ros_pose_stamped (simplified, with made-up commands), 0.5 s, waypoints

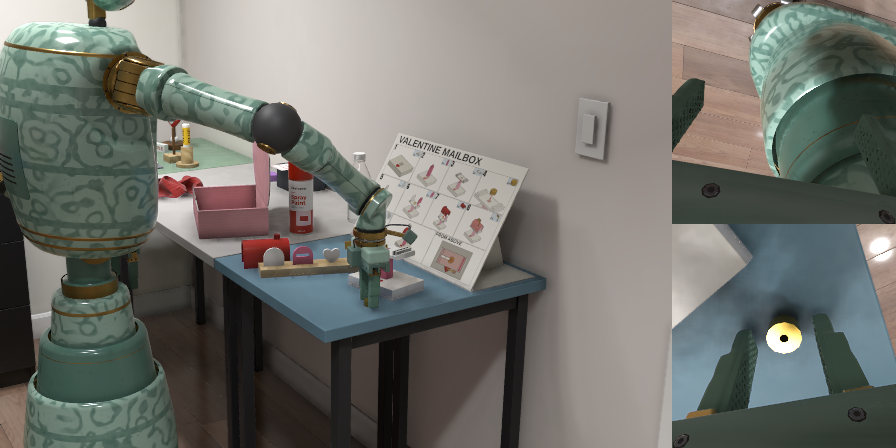R 429 -494 796, 0 0 -100, -27 -96 0, 42. L 140 158 703, 0 0 -100, 0 -100 0, 110. Base. Camera -628 -1951 1484, 53 80 -28, 83 -55 0
right_pose: {position: {x: 0.4287, y: -0.4943, z: 0.7965}, orientation: {x: 0.991, y: -0.137, z: 0.000, w: 0.000}}
right_gripper: {position: 0.0420}
left_pose: {position: {x: 0.1398, y: 0.1578, z: 0.7035}, orientation: {x: 1.000, y: 0.000, z: -0.002, w: 0.000}}
left_gripper: {position: 0.1100}
base: {forward: 0.0000, left: 0.0000, turn_left: 0.000}

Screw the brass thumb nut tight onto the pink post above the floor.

right_pose: {position: {x: 0.4292, y: -0.4946, z: 0.7952}, orientation: {x: 0.991, y: -0.137, z: 0.001, w: 0.000}}
right_gripper: {position: 0.0020}
left_pose: {position: {x: 0.1398, y: 0.1579, z: 0.7034}, orientation: {x: 1.000, y: 0.000, z: -0.002, w: 0.000}}
base: {forward: 0.0001, left: 0.0001, turn_left: 0.000}
